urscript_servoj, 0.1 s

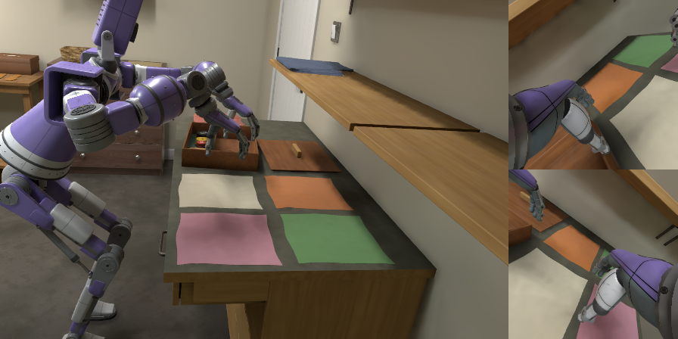R joints 119 77 -68 120 73 -77 42, 510 -302 166, 1 0 -100, 100 2 1, 80, tips 15 -1 125, 21 94 125, 4 96 125, -12 95 122. L joints 122 16 -77 97 55 -84 66, 572 -72 146, 3 -6 -100, -97 24 -4, 82, tips 15 3 125, 21 -95 125, 4 -95 125, -13 -96 121. Torso joints 313. Base. Camera 436 -1433 585, 13 92 -38, 99 -11 9
servoj([2.0692, 1.3362, -1.1831, 2.0857, 1.2665, -1.3495, 0.7362]) # right
rq_move(42) # right
set_thumb([0.015, -0.001, 0.125]) # right
set_index([0.021, 0.094, 0.125]) # right
set_middle([0.004, 0.096, 0.125]) # right
set_ring([-0.012, 0.095, 0.122]) # right
servoj([2.1262, 0.2782, -1.3451, 1.6863, 0.9527, -1.4575, 1.1461]) # left
rq_move(36) # left
set_thumb([0.015, 0.003, 0.125]) # left
set_index([0.021, -0.095, 0.125]) # left
set_middle([0.004, -0.095, 0.125]) # left
set_ring([-0.013, -0.096, 0.121]) # left
set_torso([0.313])
set_base([0.000, 0.000, 0.0000])

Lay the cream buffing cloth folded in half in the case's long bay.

servoj([2.0172, 1.3653, -1.2051, 2.1115, 1.2180, -1.2832, 0.7521]) # right
rq_move(71) # right
set_thumb([0.015, 0.006, 0.125]) # right
set_index([0.021, 0.088, 0.125]) # right
set_middle([0.004, 0.089, 0.125]) # right
set_ring([-0.012, 0.088, 0.122]) # right
servoj([2.1449, 0.2128, -1.3853, 1.7243, 0.9205, -1.5680, 1.3236]) # left
rq_move(71) # left
set_thumb([0.015, -0.006, 0.124]) # left
set_index([0.021, -0.088, 0.125]) # left
set_middle([0.004, -0.088, 0.125]) # left
set_ring([-0.013, -0.089, 0.121]) # left
